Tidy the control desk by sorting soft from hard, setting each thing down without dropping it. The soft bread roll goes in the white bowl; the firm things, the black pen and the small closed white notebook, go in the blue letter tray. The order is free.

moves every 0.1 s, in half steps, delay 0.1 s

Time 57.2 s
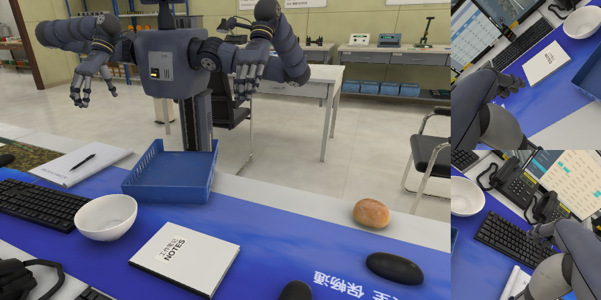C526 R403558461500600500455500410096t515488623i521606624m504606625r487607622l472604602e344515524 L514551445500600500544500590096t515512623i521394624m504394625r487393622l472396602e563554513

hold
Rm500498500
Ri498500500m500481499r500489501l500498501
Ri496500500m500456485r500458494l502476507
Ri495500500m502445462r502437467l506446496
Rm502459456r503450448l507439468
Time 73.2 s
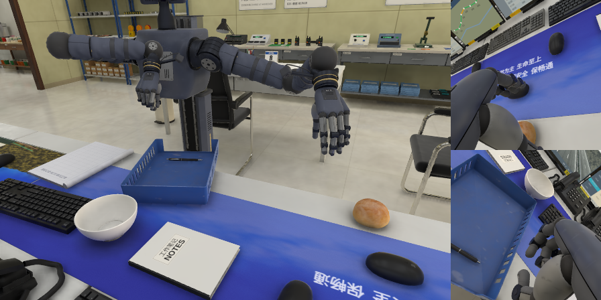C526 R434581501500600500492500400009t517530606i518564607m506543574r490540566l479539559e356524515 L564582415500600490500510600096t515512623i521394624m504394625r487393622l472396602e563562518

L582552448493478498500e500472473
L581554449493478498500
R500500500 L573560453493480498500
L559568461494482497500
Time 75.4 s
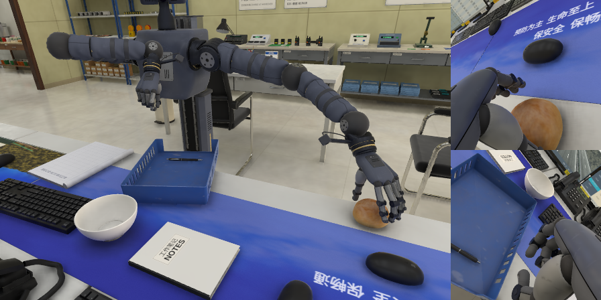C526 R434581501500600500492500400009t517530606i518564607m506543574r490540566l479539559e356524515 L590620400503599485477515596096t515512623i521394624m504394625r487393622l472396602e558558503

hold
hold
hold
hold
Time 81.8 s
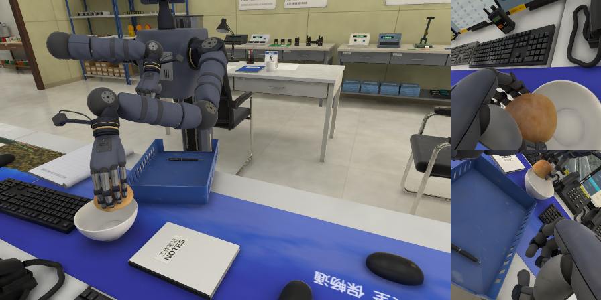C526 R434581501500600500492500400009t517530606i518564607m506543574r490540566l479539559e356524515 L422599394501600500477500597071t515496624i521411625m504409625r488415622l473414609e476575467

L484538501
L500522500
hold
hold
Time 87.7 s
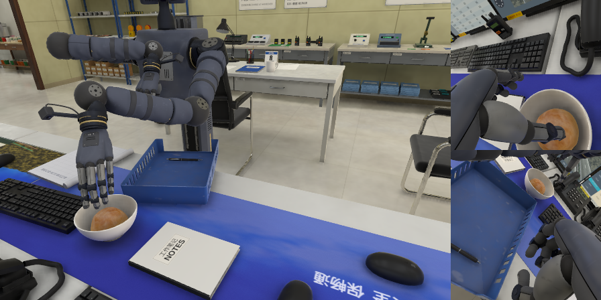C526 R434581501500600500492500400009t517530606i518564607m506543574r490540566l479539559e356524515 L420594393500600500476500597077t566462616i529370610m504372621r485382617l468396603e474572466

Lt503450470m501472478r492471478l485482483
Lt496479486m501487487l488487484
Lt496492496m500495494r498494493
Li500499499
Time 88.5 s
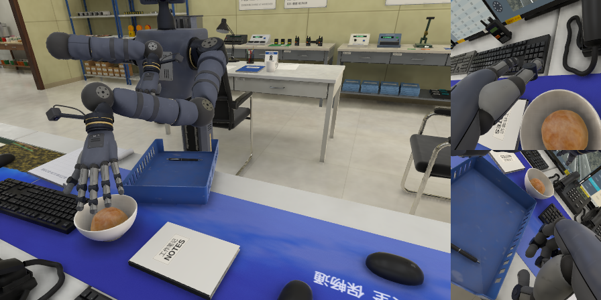C526 R434581501500600500492500400009t517530606i518564607m506543574r490540566l479539559e356524515 L427594390502600497488503599038t568412587i533365606m506354610r478362605l454387594e481573466

L596514454489540497500i498515510m500518512r502518512l501505503
L599520454487542498500i499506505m500511507r501508506l501505503
L596526454487540498500i499508505m500509505r501508505l502506503
L593536454489538499500i500501500m500502501r500502501l498492493e581502518
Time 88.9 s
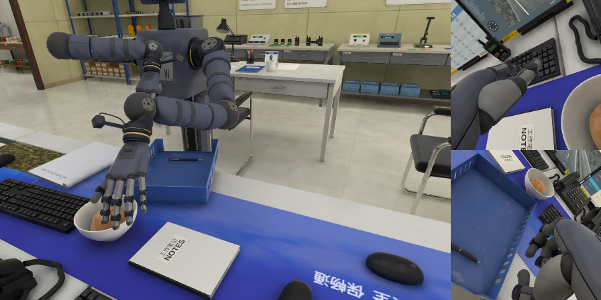C526 R434581501500600500492500400009t517530606i518564607m506543574r490540566l479539559e356524515 L448599379502599488518511598025t568412587i531376614m506369620r480376615l456397602e501576468

L579556459490534501500t499499499i500503501m500505503r500504502l498492494e561504517
L560574462491526502500t497497499i500505502m500508504r501506503l499495495
L534580472494516500500t496497499i499507503m500509504r501507504l500500499
L511568482497508500500t496497499i499507503m500508504r501507503
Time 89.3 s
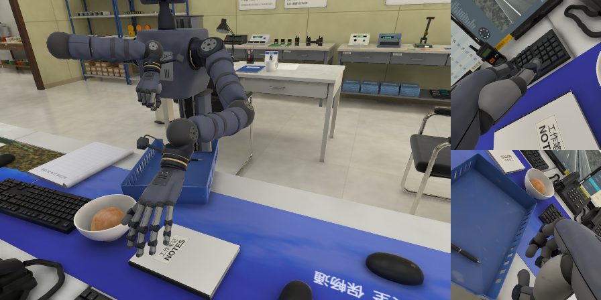C526 R434581501500600500492500400009t517530606i518564607m506543574r490540566l479539559e356524515 L461613371499598483537517591015t566410586i531383616m505378625r481383619l455393599e509578471

L498546491i499507503m500507503r501506502l499498498
L497520497t498499499i499506503m500506502l499497497
Lt505504501i501494498m500491496r499493497l501504501
Ll501504501
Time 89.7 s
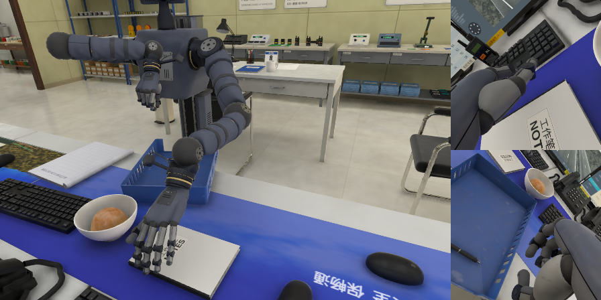C526 R434581501500600500492500400009t517530606i518564607m506543574r490540566l479539559e356524515 L461619370498598482538517591009t564409585i530388619m505382627r481387620l456395601e507579471

Lr499493497l501504500
L500508500l500502500
L500524500500504503500l500499498
L500536500501506504500
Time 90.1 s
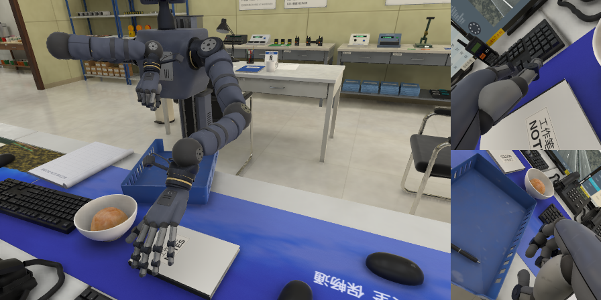C526 R434581501500600500492500400009t517530606i518564607m506543574r490540566l479539559e356524515 L461621370497598482539517590021t569412586i531381616m505373623r480380617l457400603e507580472

L501538499501506504500
L501534499503504503500
L500526500501502501500
L499514501
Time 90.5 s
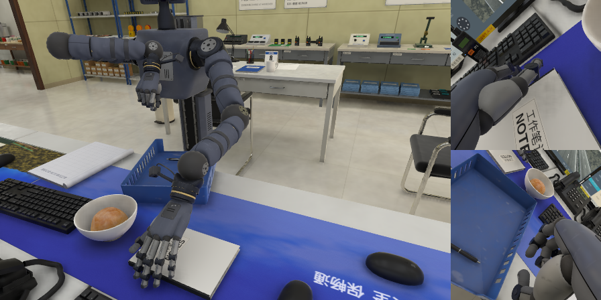C526 R434581501500600500492500400009t517530606i518564607m506543574r490540566l479539559e356524515 L461629369494599484542517589021t569412586i531381616m505373623r480380617l457398602e505581472

hold
hold
hold
L505504509
L510508518499500499500
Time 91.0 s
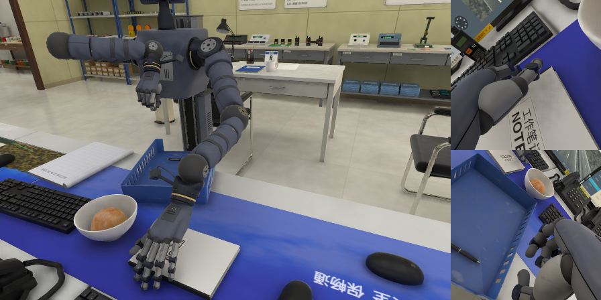C526 R434581501500600500492500400009t517530606i518564607m506543574r490540566l479539559e356524515 L461629370494598484542517589021t569412586i531381616m505373623r480380617l457398602e506582473

L517508525499504499500
L524502530500510500500
L535500536501514499500
L542502540501518499500
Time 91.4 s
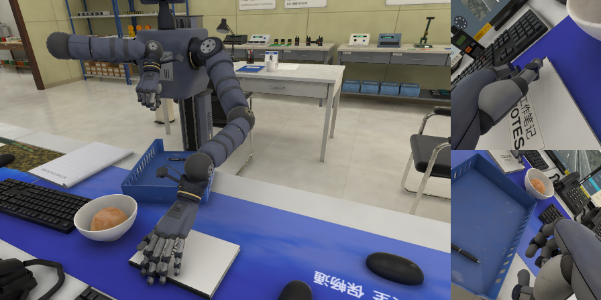C526 R434581501500600500492500400009t517530606i518564607m506543574r490540566l479539559e356524515 L465630375494598483546518587022t569412586i531380616m506372622r480380617l457398602e515584477

L546502542500520500500
L547502541501520501500i499502501
L541500533503516500500i499503501m500502501
L531500526501512499500
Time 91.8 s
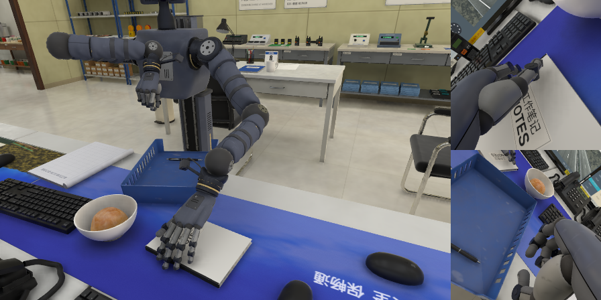C526 R434581501500600500492500400009t517530606i518564607m506543574r490540566l479539559e356524515 L475630384492598484558518579023t569413586i531379615m505372622r480380617l457398602e526583483

L516502515500508500500i499504501
hold
L500502500i500503501m500502501
hold
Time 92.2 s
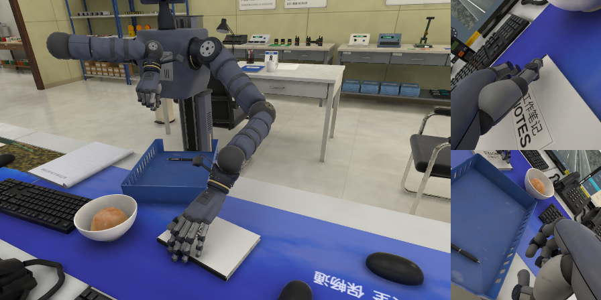C526 R434581501500600500492500400009t517530606i518564607m506543574r490540566l479539559e356524515 L478631387491598484562518577021t569413586i530382615m505372622r480380617l457398602e529583484

L500500500i500501501
hold
L496500501i500500501
L481498509i500499500m500503501
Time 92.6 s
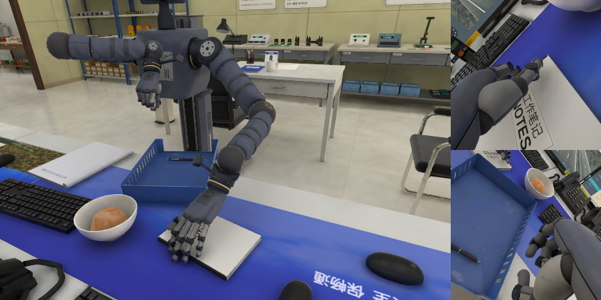C526 R434581501500600500492500400009t517530606i518564607m506543574r490540566l479539559e356524515 L477630387491598484562518577021t569413586i530382616m505372622r480380617l457398602e529583484

L464494519501502499500
L452496530500504497500i500499499m501502501
L450498537497506497500e507502507
L453498537m500499500
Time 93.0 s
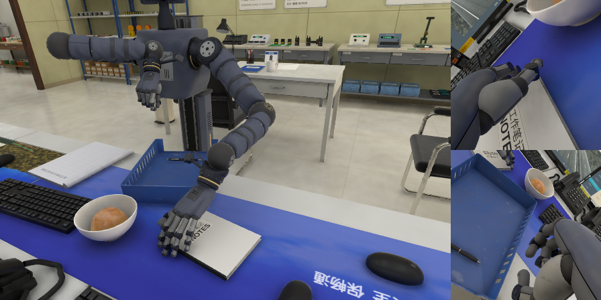C526 R434581501500600500492500400009t517530606i518564607m506543574r490540566l479539559e356524515 L468630392492598484564517575020t569413586i530381616m506374623r480380617l457398602e529584485

L463498531499506499500m500498499
L482502516500510500500
L503502503500516500500
L516502494500520500500
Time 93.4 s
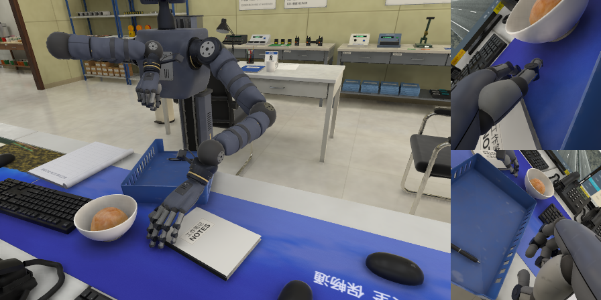C526 R434581501500600500492500400009t517530606i518564607m506543574r490540566l479539559e356524515 L464630396492598484569517570021t569413586i530381615m506373622r480380617l457398602e530584486

L520502493500524500500
L520502493500526500500
L517502492500522500500
L516502494500516500500m500501501
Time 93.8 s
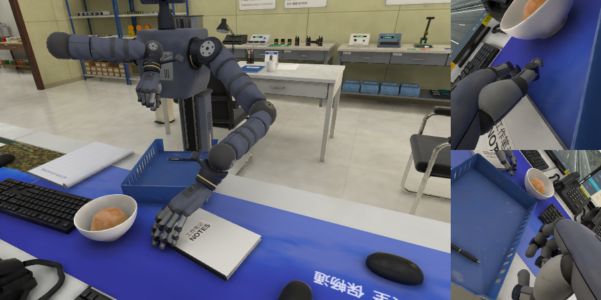C526 R434581501500600500492500400009t517530606i518564607m506543574r490540566l479539559e356524515 L468631395489598486581517557022t569413586i530381615m506371622r480380617l457398602e529582484

L519500497500510500500
L528500499
L538502501m500502501
L545502500
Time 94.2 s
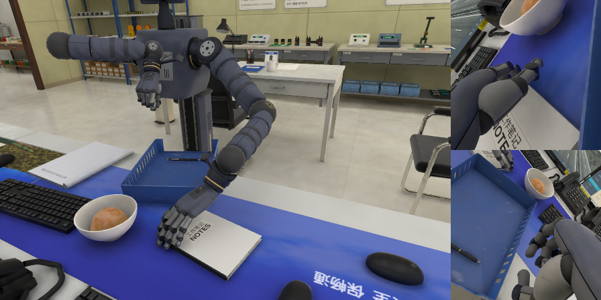C526 R434581501500600500492500400009t517530606i518564607m506543574r490540566l479539559e356524515 L473631394488598486583518553022t569413586i531381615m506371622r480380617l457398602e530581484

L550500498m500503501
L545502500i499500501
L537500499m500504502
L515498502501494499500
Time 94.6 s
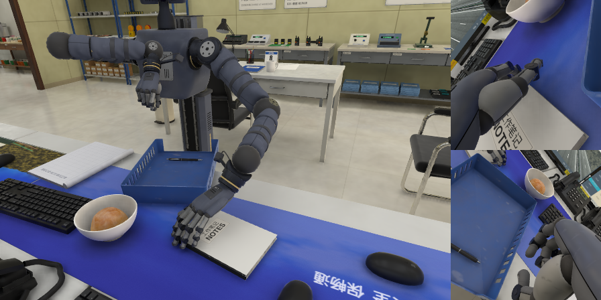C526 R434581501500600500492500400009t517530606i518564607m506543574r490540566l479539559e356524515 L483631394488598486583518553022t569413586i531380615m506372622r480380617l457398602e534580486

L491496505501486499500i499501501
L478496506500478500500
L477498507500474500500m500502501
L477498507500470500500
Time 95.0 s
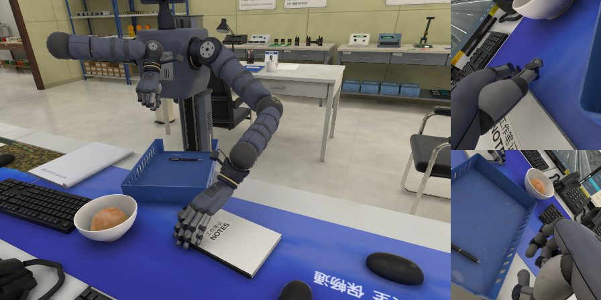C526 R434581501500600500492500400009t517530606i518564607m506543574r490540566l479539559e356524515 L480630395491598485575517564020t569413586i530381616m506375624r480380617l457398602e536579488

L476498506500470500500i500500499m499500500
R500500500 L480498505500476500500m500498499e504498502
L489498499500482500500e501498499
L514498485500486500500
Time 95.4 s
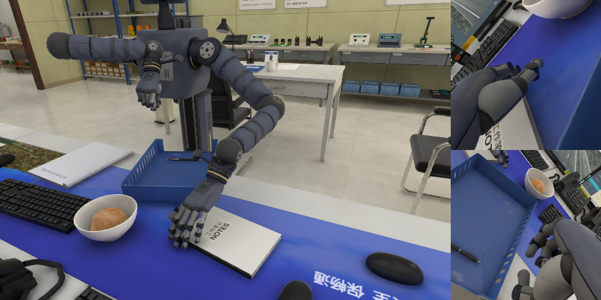C526 R434581501500600500492500400009t517530606i518564607m506543574r490540566l479539559e356524515 L477630396494598483562517577021t569413586i530381615m505374623r480380617l457398602e538579489

L537500469501490501500
L553500457500490500500
L558500453500490500500
L553502457500492500500
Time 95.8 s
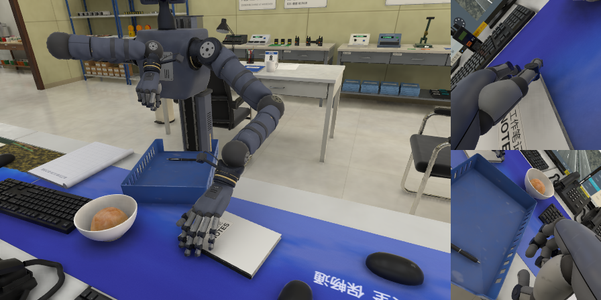C526 R434581501500600500492500400009t517530606i518564607m506543574r490540566l479539559e356524515 L487630388495598483555517582021t569413586i530381615m506373623r480380617l457398602e536578487

L543500467500494500500
L524500481500496500500
L507500493
hold
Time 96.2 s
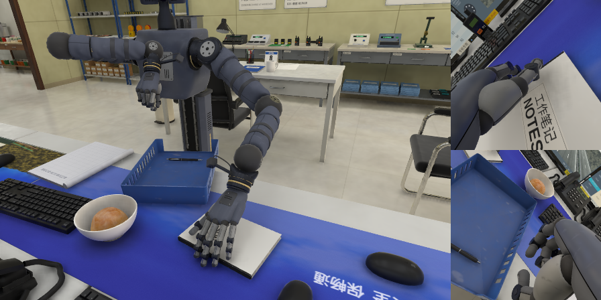C526 R434581501500600500492500400009t517530606i518564607m506543574r490540566l479539559e356524515 L493630383495598483553517583021t569413586i530381615m506373623r480380617l457398602e534578485

hold
L502502511500498500500
L504506523
L517504531
L532502536
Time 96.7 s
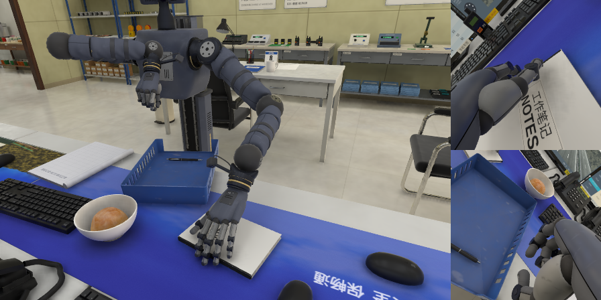C526 R434581501500600500492500400009t517530606i518564607m506543574r490540566l479539559e356524515 L493631386495598483552517584022t569413586i530381615m505372622r480379616l457398602e538577488

L545502541500498500500
L551502548i500501501r500502501
L554502551
L554502551m500502501
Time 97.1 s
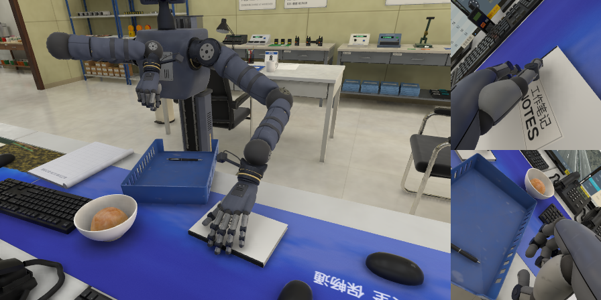C526 R434581501500600500492500400009t517530606i518564607m506543574r490540566l479539559e356524515 L503631395495598482551518584023t569413586i531379615m506372622r481379616l457398602e550570496

L554502551i500503502r500502501
L554502551m500502501e541420522
L551502548i500504502r500502501
L547502546m500502501
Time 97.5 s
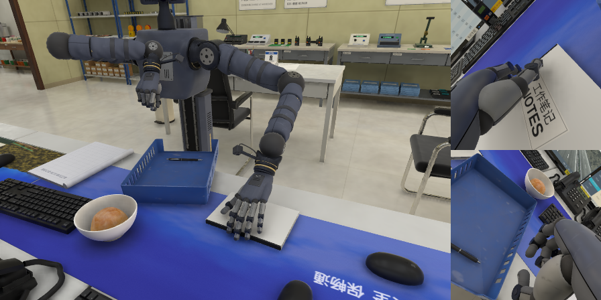C526 R434581501500600500492500400009t517530606i518564607m506543574r490540566l479539559e356524515 L514631406495598482551518584022t569413586i531379615m506372622r481380617l457398602e559554502

L532502538i499504502
L524502527i499504502
L522502518i499504502m500502501
L526502517
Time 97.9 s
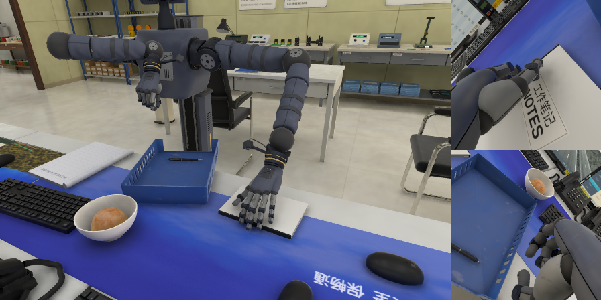C526 R434581501500600500492500400009t517530606i518564607m506543574r490540566l479539559e356524515 L520631413495598482551518584022t569413586i531381616m506372622r481381617l457398602e559539500

L525500518500498500500
L525500518r500499500
L522500518
L519502518
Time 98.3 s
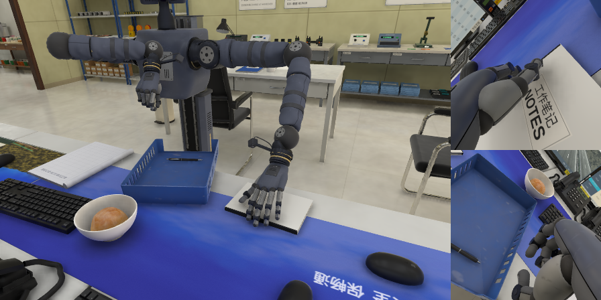C526 R434581501500600500492500400009t517530606i518564607m506543574r490540566l479539559e356524515 L525630416496598482550518584021t569413586i531382616m506373622r481380617l457398602e560537502

L516502518m500502501
L516502518i499501500
L517504519
L518504516
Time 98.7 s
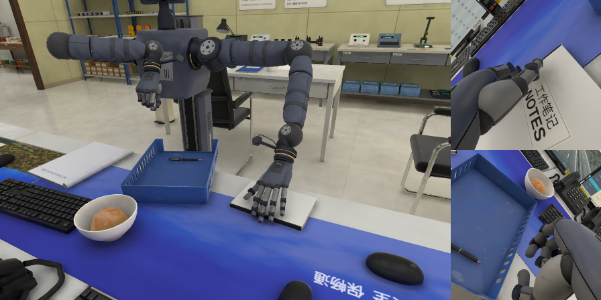C526 R434581501500600500492500400009t517530606i518564607m506543574r490540566l479539559e356524515 L528630419496598482551518584020t569413586i530382616m506374623r480380617l457398602e562537506

L517504519
L530504530i500501500m500501501
L543502542
L548502548i500500501
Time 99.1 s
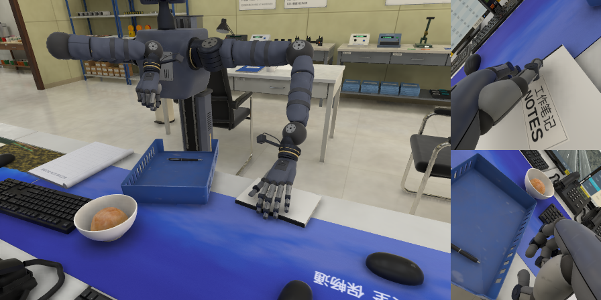C526 R434581501500600500492500400009t517530606i518564607m506543574r490540566l479539559e356524515 L534630424495598482551518584021t569413586i530382616m506372622r481380617l457398602e565537513

L548504548i500500501r500501500e518506553
L539504540m499501501e514508549
L530502530501498499500e511508539
L515484514e504496523
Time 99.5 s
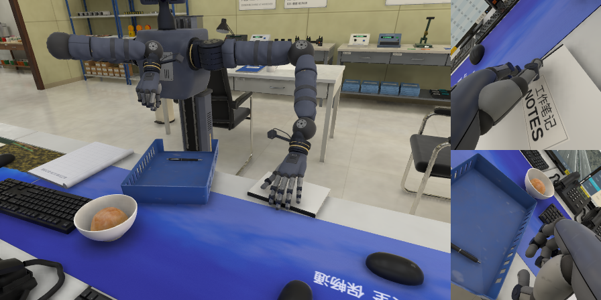C526 R434581501500600500492500400009t517530606i518564607m506543574r490540566l479539559e356524515 L543631434496598482551518584021t569413586i530381616m505372623r481380617l457398602e568539524

L501462499i501500500m500502500e501480510
L496436493i500499499m501500499e502468517
L497418497e502462523
L500408500
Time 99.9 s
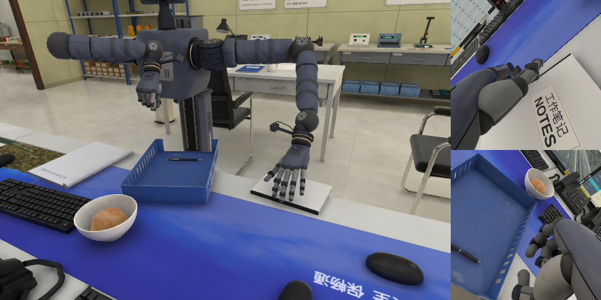C526 R434581501500600500492500400009t517530606i518564607m506543574r490540566l479539559e356524515 L544621434496598482550517585021t569413586i531381616m505374623r481380617l457398602e569533528

L500410500
L499424499
L497444497
L499470499
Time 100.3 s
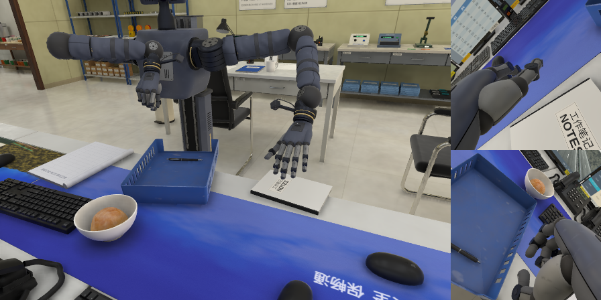C526 R434581501500600500492500400009t517530606i518564607m506543574r490540566l479539559e356524515 L544603434497598482550517585021t569413586i530380615m506373622r481380617l457398602e568525532

L500490500
hold
hold
Lt501501501i500501501
Lt508515509i498503503m500502501
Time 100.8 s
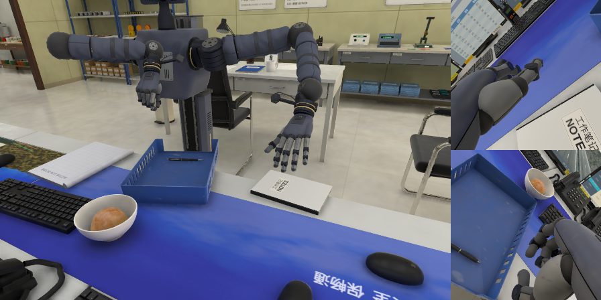C526 R434581501500600500492500400009t517530606i518564607m506543574r490540566l479539559e356524515 L544601434496598482550517585021t569413586i530380615m506373622r481380617l457398602e568524533

Lt501543527i495508506m499508502r502503502l502500500
Lt474573537i492514508m498512503r504508503l507499501
Lt445577528i493511506m498514502r506511504l510498501
Lt452557511i496506503m499510501r505509503l511495499
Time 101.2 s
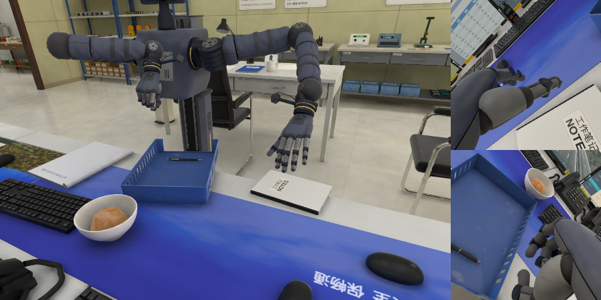C526 R434581501500600500492500400009t517530606i518564607m506543574r490540566l479539559e356524515 L544601434496598482550517585067t560468620i524391623m504383625r484386619l461397602e568524533

Lt469530499m500508500l509499500
Lt487514497
Lt493506498r500501500
R490500501 L501494501503494500500t496492500i500506501m500508500r500507500l501504502
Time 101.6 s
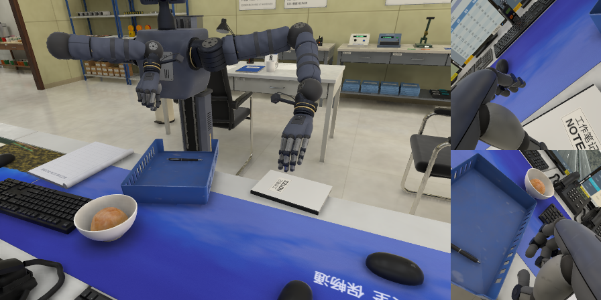C526 R434581501500600500492500400009t517530606i518564607m506543574r490540566l479539559e356524515 L544601434496598482550517585096t517511623i521394624m504393625r488392622l472397603e568524533

R469500501500502500500 L504480504509480498500t498486501i500512501m500513500r500512500l500509505
R448500502500506500500 L505468509516468494500i500513501m500512500r500511500l500510505e474412480
R432500502500506500500 L504466510519460494500t500488500i500512500m500512500r500511500l500511503e462398470
R423500502500506500500 L502468509520456493500t500487500i500512500m500512500r500512500l500511502e452400465
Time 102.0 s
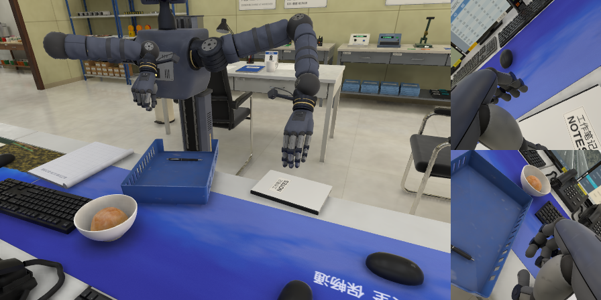C526 R426581501500600500490500401009t517530606i518564607m506543574r490540566l479539559e346524519 L545596435501600490535509593077t515498624i521407626m504406625r488405622l472407608e563508529

R415500501500508500500 L507474510523450496500t500486500i500511500m500512500r500512500l500512501e447410459
R409500501500510500500 L511480509526442499500t500488500i500512500m500512500r500512500l500508499e444422453
R405498502500510500500 L512488511528440501500t500490500i500512500m500512500r500512500l500508499e450442453
R402500502500510500500 L514494512528440504500t501496500i500503500m500502500r500507500l500502500e461466460
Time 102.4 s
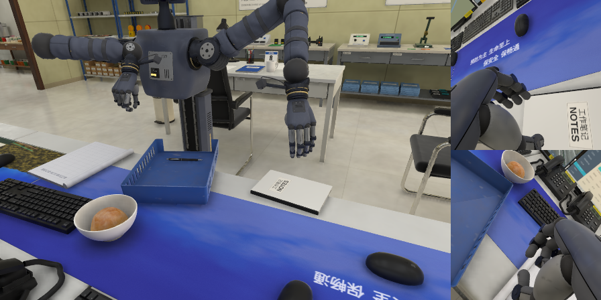C526 R407581502500600500483500401009t517530606i518564607m506543574r490540566l479539559e328525533 L547591438504599510497490600046t515483624i521422626m504421625r488420622l473421609e552492520

R405500502500508500500 L516498512526440508500t500502500i500502500m500502500r500502500l500501500e475484466
R409500504500508500500 L516502512526440511500t500499500i500503500m500502500r500503500l500502500
R425500503500508500500 L518508514525440513500t501486497i500510498m500506499
R443500500500506500500 L518512514523442514500t500499500i500501500m500501500
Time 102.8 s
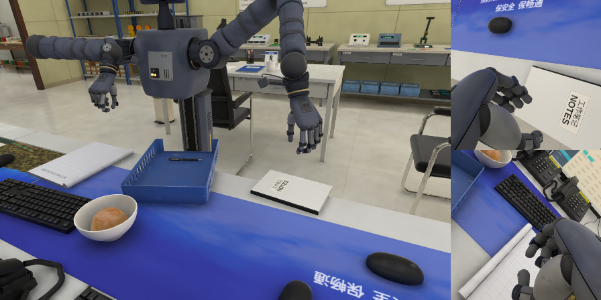C526 R387581502500600500477500403009t517530606i518564607m506543574r490540566l479539559e314528552 L549591441489595529456469585038t515480624i521428626m504426625r488426622l473425609e548491513

R469498498 L519512515522442518500t501490498i500505499m500504499
R489498499 L519514515519442521500t499505501i500497501m500501500
L520514517517442522500
L519514518516442523500e512522495
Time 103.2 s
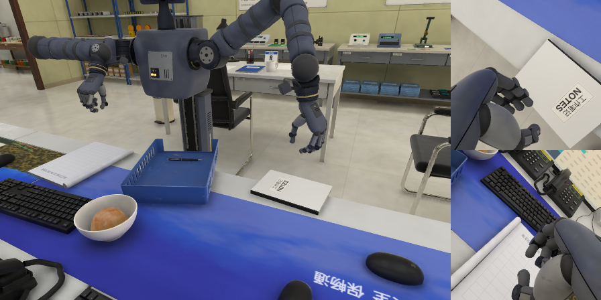C526 R381581502501600500475500403009t517530606i518564607m506543574r490540566l479539559e311529557 L552594445462587532431451553029t515474624i521431625m504429625r488428622l473426609e551495510

L517512519511442525500e513520499
L519512521510442526500e515518508
L517512522506442527500
L517514522503442527500e528526531
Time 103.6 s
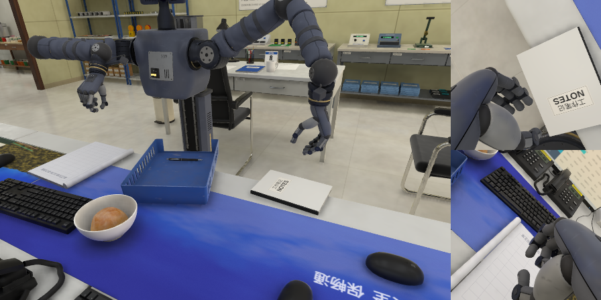C526 R381581502501600500475500403009t517530606i518564607m506543574r490540566l479539559e311528557 L555596448435574516427433516034t515478624i521429626m504429625r488428622l473426609e554499512

L517514522500442527500e537534550
L516514523497442527500e538538560
L514514525494442527500e535536568
L513514526492442526500e530532575
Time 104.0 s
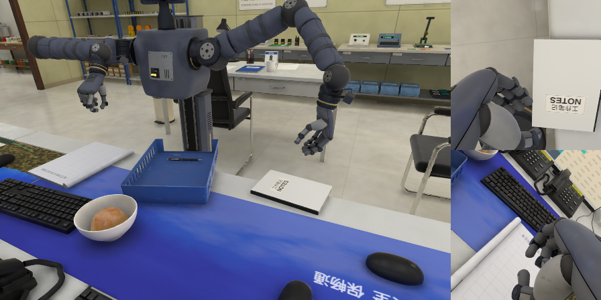C526 R381581502501600500475500403009t517530606i518564607m506543574r490540566l479539559e312529557 L558599452421559483442419487034t515478624i521429626m504429625r488428622l473426609e562507525

L510514526489442526500e525532582
L509514525486442523500e521538589
L509514525483442520500e515542597
R500500500 L509514525482444519500e509546597
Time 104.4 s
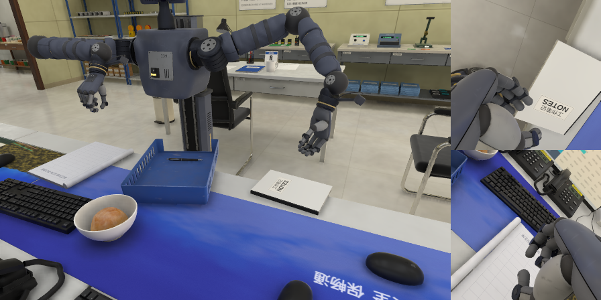C526 R381581502501600500475500403009t517530606i518564607m506543574r490540566l479539559e311529557 L561601456428541444468409475034t515478624i521429626m504429625r488428622l473426609e566515544

L505512520484454515500e503542584
L502508514487464512500e498532564
L501504507493478507500e498522534
hold
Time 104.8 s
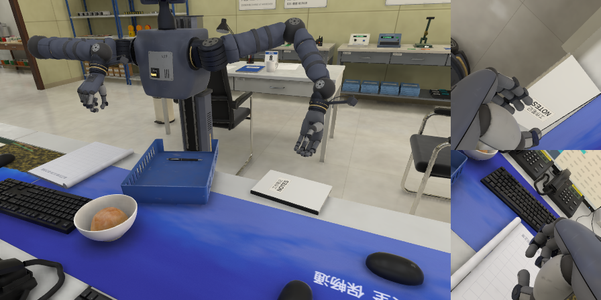C526 R381581502500600500475500403009t517530606i518564607m506543574r490540566l479539559e312529557 L562603459447526419486403478034t515478624i521429626m504429625r488428622l473426609e566522558

hold
L500524500
L500550500
L503576500
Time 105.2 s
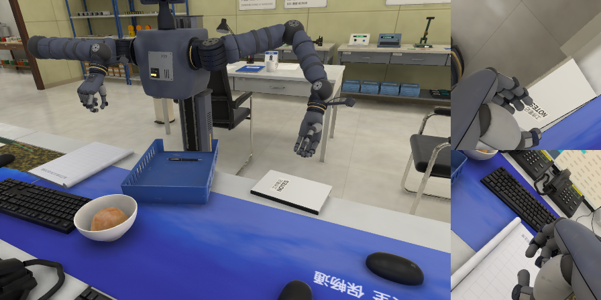C526 R381581502501600500475500403009t517530606i518564607m506543574r490540566l479539559e312529557 L562606459448526419486403478034t515478624i521429626m504429625r488428622l473426609e567526557

L501590499
L497586494e510566478
L491572487e507558481
L486542478
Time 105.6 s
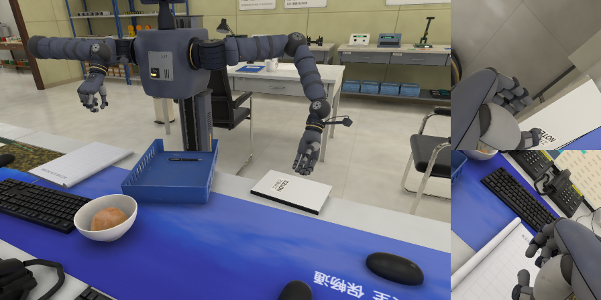C526 R381581502500600500475500403009t517530606i518564607m506543574r490540566l479539559e312528557 L562624458448525419486403479034t515478624i521429626m504429625r488428622l473426609e569539552

L480514472
L478500469
L479500471
L482500471
